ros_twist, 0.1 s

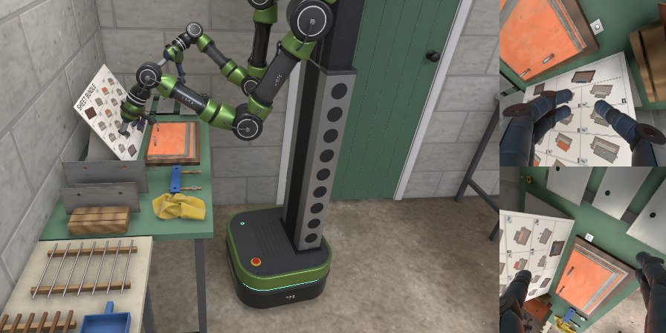R 468 -319 990, 31 24 -92, -86 -33 -38, 126, tips 0 -75 145, 12 74 146, -12 74 147. L 619 53 961, 13 -48 -87, 69 67 -27, 28, tips 0 23 145, 12 -22 146, -12 -22 146. Base. Camera 536 1246 1583, -24 -80 -56, -97 25 5

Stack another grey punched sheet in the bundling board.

right_twist: {linear: {x: 0.000, y: 0.000, z: 0.000}, angular: {x: 0.00, y: 0.00, z: 0.00}}
right_gripper: {position: 0.126}
right_thumb: {thumb_x: 0.000, thumb_y: 0.000, thumb_z: 0.000}
right_index: {index_x: 0.000, index_y: 0.000, index_z: 0.000}
right_middle: {middle_x: 0.000, middle_y: 0.000, middle_z: 0.000}
left_twist: {linear: {x: 0.058, y: 0.156, z: 0.042}, angular: {x: 0.11, y: -0.31, z: 0.63}}
left_gripper: {position: 0.028}
left_thumb: {thumb_x: 0.000, thumb_y: 0.000, thumb_z: 0.000}
left_index: {index_x: 0.000, index_y: 0.000, index_z: 0.000}
left_middle: {middle_x: 0.000, middle_y: 0.000, middle_z: 0.000}
cmd_vel: {linear: {x: 0.000, y: 0.000}, angular: {z: 0.00}}
